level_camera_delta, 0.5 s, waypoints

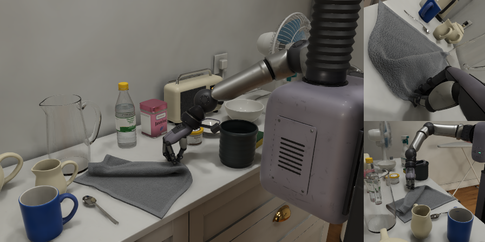R -22 502 923, -2 100 -1, -94 -2 -33, 0, tips 11 29 105, 18 41 105, 2 41 105, -10 38 102. Camera 516, 0 38 93, 100 0 0

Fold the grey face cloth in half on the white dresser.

R496478490507506498500t508540476i497477487m502490494r500500500
